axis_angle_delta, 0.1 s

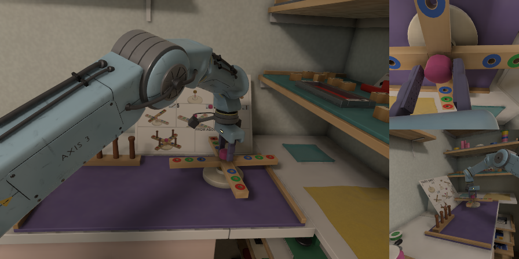R 573 -446 92, 0 1 -100, 96 27 0, 42. Camera -78 -294 418, 92 -9 -38, -8 -100 5

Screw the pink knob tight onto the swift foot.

position: -0.5 0.8 -0.1; rotation: 0.00 0.00 1.00 27.7
